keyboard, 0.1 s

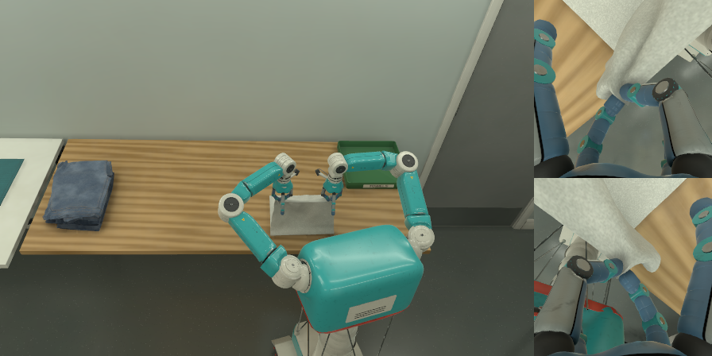R 339 1423 1288, 1 100 -1, 100 -1 3, 0, tips 0 -8 121, 75 0 121, 0 4 118, -83 0 119. L 123 1422 1279, 0 100 0, 100 0 3, 0, tips 0 5 119, 75 0 122, 0 -7 119, -76 0 122. Base. Camera 1643, 3 71 70, 100 -4 0

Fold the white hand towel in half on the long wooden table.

R> a1 f5 w8 L> f5 w9
